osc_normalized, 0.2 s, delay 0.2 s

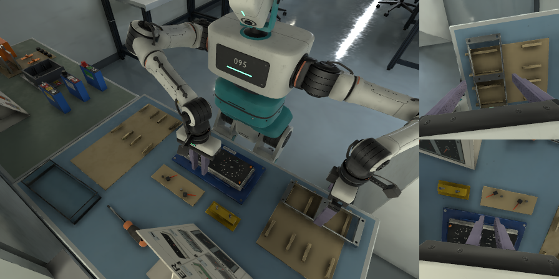R 428 49 87, 0 0 -100, 8 -100 0, 28. L 280 438 68, 0 0 -100, 100 3 0, 128. Base. Camera 755 340 748, -52 -40 -76, -61 79 1

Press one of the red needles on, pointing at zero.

[0.147, -0.007, -0.018, -0.001, -0.007, -0.572, 0.56, 0.000, 0.000, 0.000, 0.000, 0.000, 0.000, -0.99, 0.000, 0.000, 0.000]
